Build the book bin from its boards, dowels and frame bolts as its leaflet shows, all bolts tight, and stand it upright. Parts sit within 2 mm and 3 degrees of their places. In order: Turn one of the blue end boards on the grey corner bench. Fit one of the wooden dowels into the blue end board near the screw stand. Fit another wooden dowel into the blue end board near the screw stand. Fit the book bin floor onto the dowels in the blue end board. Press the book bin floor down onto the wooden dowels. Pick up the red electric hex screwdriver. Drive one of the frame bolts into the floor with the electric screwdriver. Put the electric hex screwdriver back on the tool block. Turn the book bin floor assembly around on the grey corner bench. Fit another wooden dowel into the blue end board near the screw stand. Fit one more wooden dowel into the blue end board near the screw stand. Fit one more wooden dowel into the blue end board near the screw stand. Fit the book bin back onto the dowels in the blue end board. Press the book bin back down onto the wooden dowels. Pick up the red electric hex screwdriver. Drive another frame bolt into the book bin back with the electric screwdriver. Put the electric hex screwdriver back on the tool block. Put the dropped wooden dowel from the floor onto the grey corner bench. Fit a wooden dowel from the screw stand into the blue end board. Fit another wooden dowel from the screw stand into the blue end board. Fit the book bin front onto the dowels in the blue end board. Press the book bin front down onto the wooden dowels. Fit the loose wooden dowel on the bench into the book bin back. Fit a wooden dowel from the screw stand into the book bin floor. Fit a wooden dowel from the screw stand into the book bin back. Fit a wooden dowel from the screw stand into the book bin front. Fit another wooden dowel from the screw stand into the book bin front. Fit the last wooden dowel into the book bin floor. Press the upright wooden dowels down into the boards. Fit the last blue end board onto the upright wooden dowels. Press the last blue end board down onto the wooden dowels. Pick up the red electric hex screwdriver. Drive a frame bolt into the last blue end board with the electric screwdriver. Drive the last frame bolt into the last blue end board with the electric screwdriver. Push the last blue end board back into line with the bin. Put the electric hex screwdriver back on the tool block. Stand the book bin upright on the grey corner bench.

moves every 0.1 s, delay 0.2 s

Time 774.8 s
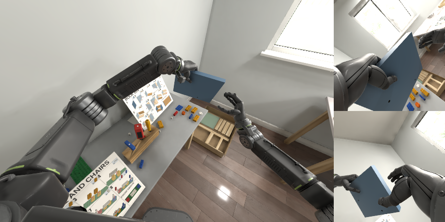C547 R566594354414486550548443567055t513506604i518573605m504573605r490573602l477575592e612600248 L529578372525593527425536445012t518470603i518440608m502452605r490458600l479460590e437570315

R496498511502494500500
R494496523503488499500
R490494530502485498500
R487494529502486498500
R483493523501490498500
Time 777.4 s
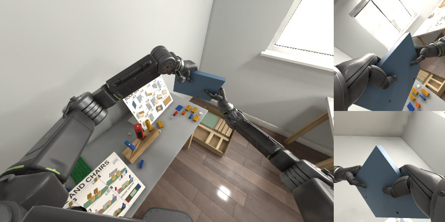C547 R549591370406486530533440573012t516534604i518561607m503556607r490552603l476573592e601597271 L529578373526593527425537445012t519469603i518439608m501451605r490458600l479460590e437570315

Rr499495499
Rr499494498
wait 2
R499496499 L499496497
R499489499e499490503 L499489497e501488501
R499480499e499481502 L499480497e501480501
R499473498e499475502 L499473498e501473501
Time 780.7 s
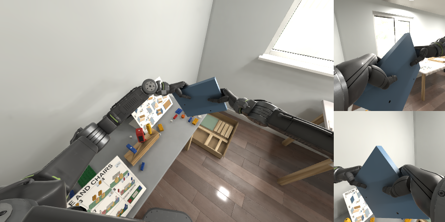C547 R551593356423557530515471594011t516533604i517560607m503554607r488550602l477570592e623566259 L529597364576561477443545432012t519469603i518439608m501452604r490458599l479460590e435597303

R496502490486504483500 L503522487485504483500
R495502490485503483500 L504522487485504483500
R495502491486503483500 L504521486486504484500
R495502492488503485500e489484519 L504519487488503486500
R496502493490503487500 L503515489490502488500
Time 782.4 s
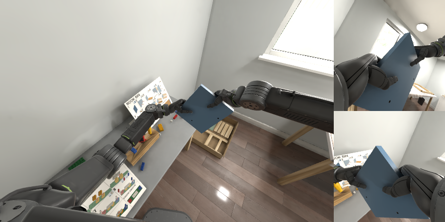C547 R550597349456589509517499598011t516533604i517560607m503555607r488550602l477570592e619551269 L532611355588515456454540421015t519471603i517438608m501450605r490457600l479460590e449612291

Rr504499499 Lt496511501i500495497m500488500r499484501l499481501
Rr502497498 Lt496516501i500492496m501484500r500481502l498478502
Rr500495498 Lt496517501i500489496m502484500r500478502l499480501
Rr498494498 Lt497512501i500490498r500485501l500485500
Li500498501
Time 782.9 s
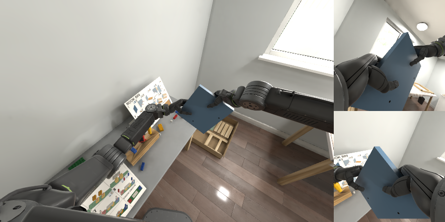C547 R550597349456590509517499598011t517534604i517561607m503555608r492552602l477570592e619551269 L532611355588515456453540421039t515484604i517430605m501435605r490440601l477439592e448611291

Li500503502l501494499
hold
Li500504501l500499500
hold
hold
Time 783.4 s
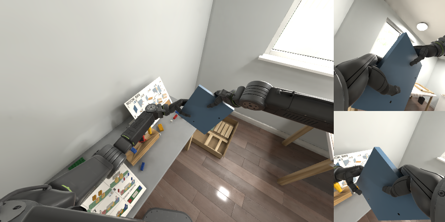C547 R549597349457590509518499598011t517534604i517561607m503555607r490550602l477570592e619551269 L532611355588515456453540421054t513493605i517427605m503428605r490428602l477426592e448611291

L498498499
L496498499
L493498501i501501500
L488497503
L481496507
L475495510
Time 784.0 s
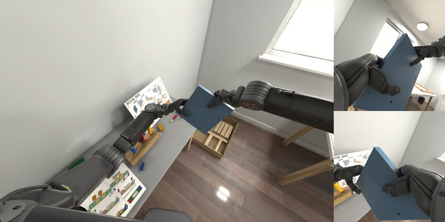C547 R549597349456590509517499598011t517534604i517561607m503555607r490550602l477570592e619551269 L531611356588515456453540421053t513493605i517429605m503428605r489428602l477426592e448611291

L469494514i500499500e488489511
L464493516
L463492516
L467493514
L478495509
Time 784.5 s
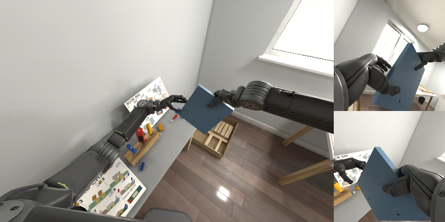C547 R550597349456590509518499598011t517534604i517561607m503555607r490550602l477570592e619551269 L519609362588515456453540421053t513493605i518428605m503428605r489428602l477426592e443608294

hold
L496498500
hold
hold
Lt507494500i499506500m501507501r500506500l498499499
Lt518482500i500512501m500510502r499512501l496507502
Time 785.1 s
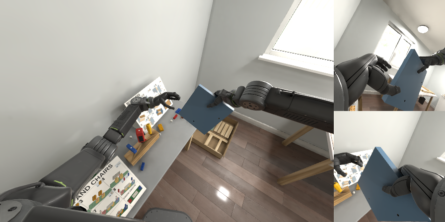C547 R550597349457590509518499598011t518534604i517561607m503555607r490550601l477570592e619551269 L512608365588515456453540421053t513493605i518428605m503428605r489428602l477426592e440606296

Lt517473498i501516499m500515498r499517497l498516502
Lt513464489i501517497m500516495r500516496l499516502
Lt507463482i500517495m501516494r501516495l502516500
Lt504471482i499516494m501515492r502515493l505515498
Lt503484488i499515492m501514491r502514492l505514497
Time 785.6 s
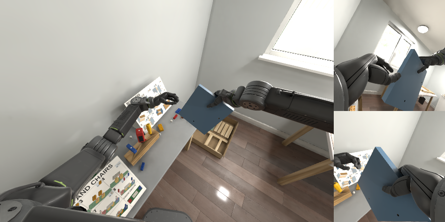C547 R550597349457590509518499598011t518534604i517561607m503555607r490550601l477570592e619551269 L512608365588515456453540421004t532462600i519447604m503446602r489447599l474441594e440606296

Lt502493494i498514491m500513490r502513491l506513496
Lt502498498i498513491m500512490r501512490l505513494
Lt502499499i498510491m500511489r501511489l505512493
Li499507492m500509488r501510489l505512492
Lm501508488r501508488l504509493
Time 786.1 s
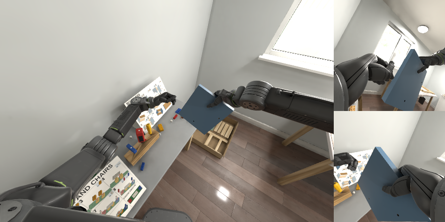C547 R550597349457590509518499598011t518534604i517561607m503555607r490550601l477570592e619551269 L512608365588515456453540421000t536440585i516469592m504467589r492468586l481463589e440606296

Lt501500499i500502495m500506488r501507488l503506493
R500498498500501501500 L498498498t504500498i500501495m500503490r501505489l503503495
R504500499498503502500 L494495499503500504500t513498492i500501495m500501492r501502491l504500497
R508503500495505504500 L490492500506499508500t515496489i500501495m500499494r500500493l504500497
R515506501491508507500 L487490501508499511500t514495488i500500495m500498495r500499494l504499497
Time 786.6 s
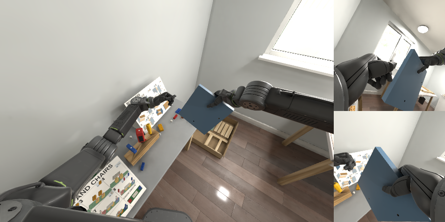C547 R550597349456589509518499598011t518534604i517561607m503555607r490550601l477570592e619551269 L512608365588516456453540421000t540439584i516475582m504477571r493479568l484476578e440606296

R520509501489511510500 L485489501509498512500t509496490i500500495m500498495r500498495l504499497
R523509500488513512500 L484489501508498512500t502500498i500500495m500498495r500498495l503500496
R524511500487514513500 L483489500508497512500i500500495m500498496r499498495l503500496
R525511499487514514500 L483490499507496512500t500501500i500499495m500497496r499498495l503499497
R523512499488514514500 L482491498507495512500t503498496i500499495m500497496r499497496l503499497
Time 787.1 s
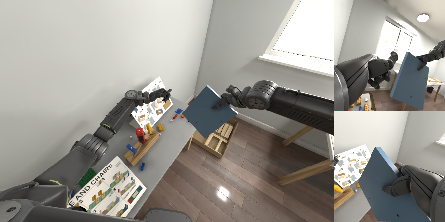C547 R557601350446584503531517594011t518534604i517561607m503555607r490549601l477570592e621553267 L506605366585535461449540424000t556434571i516475574m504474562r493477559l487477573e433603297

R522511498489513515500 L481492497507494512500t504497493i500499495m500497496r500497496l502499497
R521511497490513515500 L481493497507493512500t504496492i500499496m500497497r500497496l502499497e472489496
R520511496490513516500 L481493495506492511500t503496492i500498496m500497497r499497496l502499496
R519511495491513516500 L481493494506492510500t502496492i500498496m500497497r499497496l502499496
R516510494491513517500 L481495490505491510500t502497494i501498496r499497497l502499496
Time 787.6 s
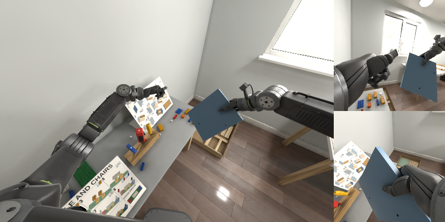C547 R567606349429570502543541581011t518535604i517562607m503555607r490549601l477570592e623556263 L499602367580554473448538424000t560431564i516474566m504469556r493472553l488477568e421600295

R514509494492513517500 L482496487506490509500i501498496l501499496
R512509493492513518500 L484499481506490508500i501498496l501499496
R510508493493512519500 L487500476507490507500i500498496l501499496
R508507492493512519500 L490504469507491507500i500497496l501499496
R504506492494512519500 L494507465508492507500i500497496l501499496
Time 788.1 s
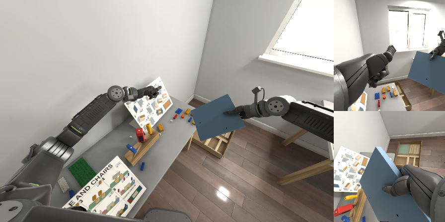C547 R573611348414551509543562565011t518535604i517562607m502555607r490549601l477570592e625559258 L491601362574567490454538420000t562428557i517470560m504467554r492468549l488476562e407596289

R501505492494512519500 L500513464507495507500i500497497l500499496
R498503492494511519500e502504493 L505519465507498508500i501497497l500499496
R493501492494511519500 L508525469506499510500l500499496
R489499492494511520500 L508528474506499511500l500499496
R482496492494511520500 L507529478505499513500l500499496
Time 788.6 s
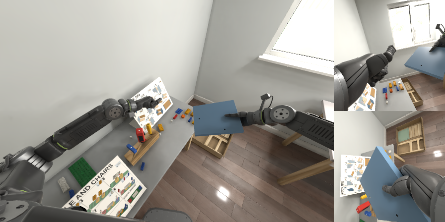C547 R574613346406526521534579551011t518535604i517562607m502555607r490549601l477570592e626563254 L490607349566575504457542420000t562428557i517466554m504467554r492468549l488475558e396594280

R476493493494510520500 L505530482505498514500l500499496
R467489494494510520500 L503529486504498514500l500499496
R459486496494510520500 L501528490504497514500l499499496
R450482501495511519500 L499527494504496514500
R446481505496512517500 L498526495503496514500l499498497
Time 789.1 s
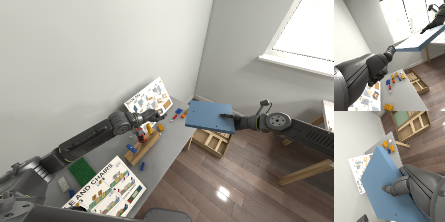C547 R564610344406501535516591539011t519536604i517563607m502555607r490549601l477570592e627564251 L492620342550586512451539422000t562427557i518465554m504467554r492468549l487474555e398600274

R448484510498512513500e487474539 L498522496503496513500l499498497
R454488512500511510500e479454551 L497518497502497511500l499498497e508508498
R463491514502511507500r500503502e470444556 L497516498502497510500l499498497e508508500
R474499518504514504500r500504502e463453554 L497515498501497509500l499498497e508507500
R483508523506519500500r500505502e461474549 L497514497501496509500l499498497e508508500
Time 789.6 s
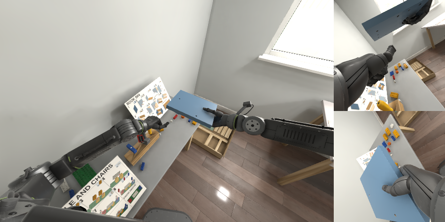C547 R543604348415484551502594534011t519536604i517563607m503555607r490549601l477570592e622557264 L491631340532593518448532421000t562427557i518465554m504467554r492468549l485472551e403606272

R493517526506522497500r500502501e466497540 L497512497501496509500l499498497
R500524527506523496500r500499499e473516531 L497511497501497508500l499498497
R505524523504520496500r500497499e481524521 L498509498501497507500
R506520517503516497500e487525514 L499508498501498506500
R505513510502510498500e493520506 L499505498
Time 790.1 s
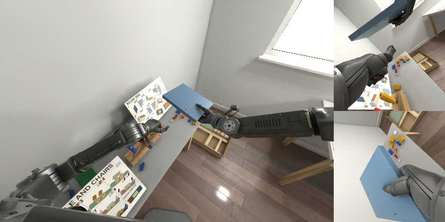C547 R539609360432480571513591539011t519536604i517563607m503556608r490552603l477570592e608547283 L490637340518596520449527418000t562427557i518465554m504467554r492468549l483469546e406609272

hold
R501501500 L499500498
hold
hold
hold
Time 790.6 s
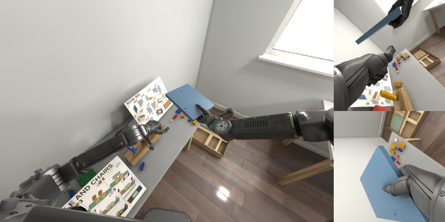C547 R540614364440480578520590539011t519536604i517563607m503556607r490551603l477570592e605553286 L489638340514597521449525418000t562427557i518465554m504467554r492469549l483469546e407609272

hold
hold
R500498498 L501499499
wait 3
B499500501
B497500506
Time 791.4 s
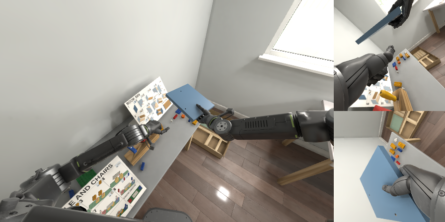C547 R541614364440480578520590538011t519536604i517563607m503556607r490551603l477570592e605554286 L489639340514597521449525418000t562427557i518465554m504467554r492469549l483469546e407610272

B493500514
B489501522
B484501530
R498497497 L498499497 B480500538
B476500546
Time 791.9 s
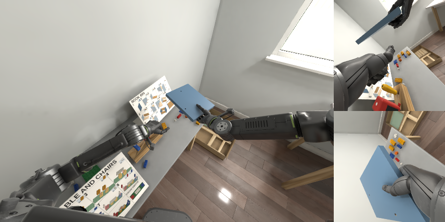C547 R540614363440480578520590538011t519536604i517563607m503556608r490551603l477570592e605553285 L489639339514597521449525418000t562427557i518465554m504467554r492469549l483469546e407609273

B473500552
B470500558
B467500564
B464500569
B462500574
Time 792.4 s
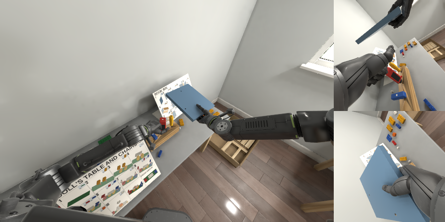C547 R541614363440480578520590538011t519536604i517563607m503556608r490551603l477570592e607553285 L489639340514597521449525418000t562427557i518465554m504467554r492469549l483469546e409610275

B461500577
B460500579
B458499581
B457499582
B458499582
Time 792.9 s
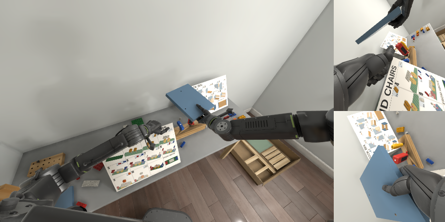C547 R541614364440480578520590538011t519536604i517563607m503556608r490551603l477570592e608553285 L490639340514597521449525418000t562427557i518465554m504467554r492469549l483469546e410610277

B458499581
B459500580
B460500578
B462499574
B464500570
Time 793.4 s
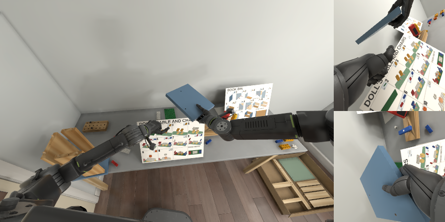C547 R541614364440480578520590538011t519536604i517563607m503556607r490551603l477570592e608554285 L490639340514597521449525418000t562427557i518465554m504467554r492469549l483469546e410610277

B466500565
B469500559
B473500553
B476500547
R501499500501500500500 B479500540
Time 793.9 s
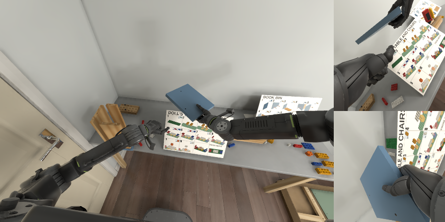C547 R541613364440480578520590538011t519536604i517563607m503556607r490551603l477570592e607554286 L490639340514597521449525418000t562427557i518465554m504467554r492469549l483469546e409610276

B484501532
B488501524
B492500516
B496500508
B501502507
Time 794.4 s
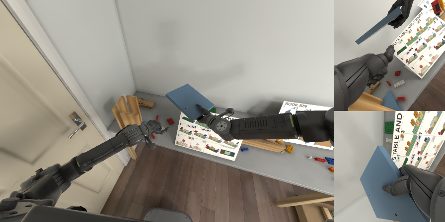C547 R541614364440480578521590539011t519536604i517563607m503556607r490551603l477570592e606554287 L490639340514597521449525418000t562427557i518465554m504467554r492469549l483469546e408610273

R501499499501500501500 B506506517
B512510532
B517515546
B521519557
B524522565
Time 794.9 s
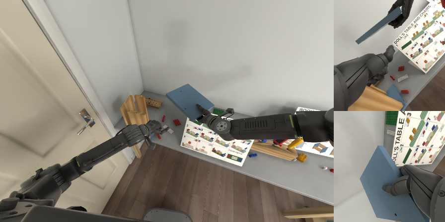C547 R540614365441479578520590539011t519536604i517563607m503556607r490551603l477570592e605554285 L489638341514597521449525418000t562427557i518465554m504467554r492469549l483469546e407610274

B526524570
B525524571
B524523568
B522521561
B519517551
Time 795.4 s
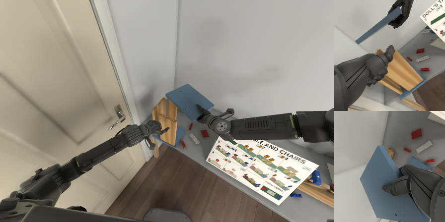C547 R541614363440480578520590539011t519536604i517563607m503556607r490551603l477570592e605554285 L489639340514597521449525418000t562427557i518465554m504467554r492469549l483469546e407609271

B514513539
B509508525
hold
hold
hold
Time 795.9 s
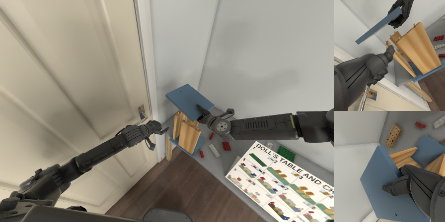C547 R541614363440480578520590539011t519536604i517563607m503556607r490551603l477570592e607554284 L490639339514597521449525418000t562427557i518465554m504467554r492469549l483469546e409609270

hold
hold
hold
hold
hold
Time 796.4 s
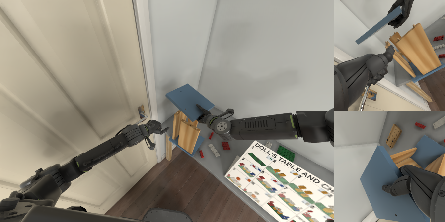C547 R541614364440480578520590539011t519536604i517563607m503556607r490551603l477570592e605554286 L489639340514597521449525418000t562427557i518465554m504467554r492469549l483469546e407610272

hold
hold
hold
hold
R501499498501499500500
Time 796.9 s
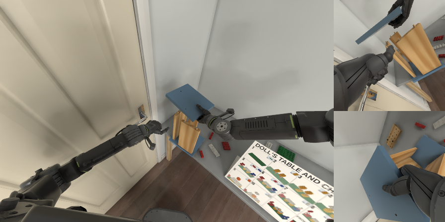C547 R541614364440480578520590539011t519536604i517563607m503556607r490551603l477570592e605554286 L489639340514597521449525418000t562427557i518465554m504467554r492469549l483469546e407610272

R508504494499495496500
R516509490498491491500
R521512488497489489500
R520514489497489489500
R514515491498492492500
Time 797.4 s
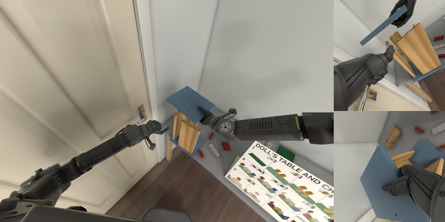C547 R544616362434485574523589538011t519536604i517563607m503556607r490551603l477570592e607553284 L490639340514597521449525418000t562427557i518465554m504467554r492469549l483469546e407610272

R509515494499495495500
R503515496
R501514498500499499500
R500512498
R500509498
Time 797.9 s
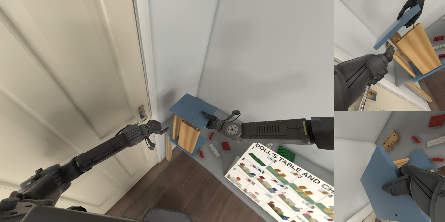C547 R549624359426495568528588538011t519536604i517563607m503556607r490551603l477570592e610554281 L489639340514597521449525418000t562427557i518465554m504467554r492469549l483469546e407610272

R499505498
hold
R499499499
hold
hold
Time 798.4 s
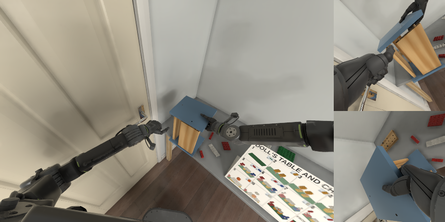C547 R549627359426495567529588538011t519536604i517563607m503556607r490551603l477570592e610558282 L489639340514597521449525418000t562427557i518465554m504467554r492469549l483469546e407610272

R499500498501501501500
R499501498501502501500
R499501498
hold
R500499499
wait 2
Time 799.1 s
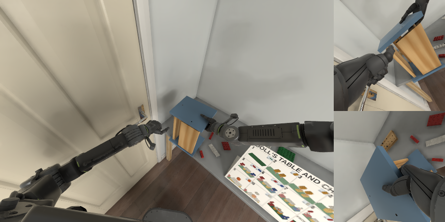C547 R549628359427495569529588538011t519536604i517563607m503556607r490551603l477570592e609558282 L489639340514597521449525418000t562427557i518465554m504467554r492469549l483469546e407610272

R499500498500500500500
R499502498
R499502499
R500502499
R500502499
R499502498
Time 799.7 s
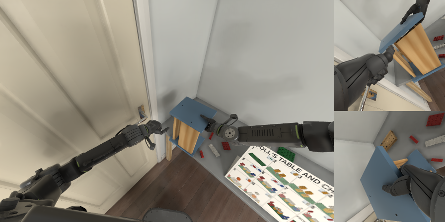C547 R549630359427496569529588537011t519536604i517563607m503556607r490551603l477570592e609559282 L489639340514597521449525418000t562427557i518465554m504467554r492469549l483469546e407610272

R499502499
hold
hold
hold
L506496511503502507500
L513491523505504514500
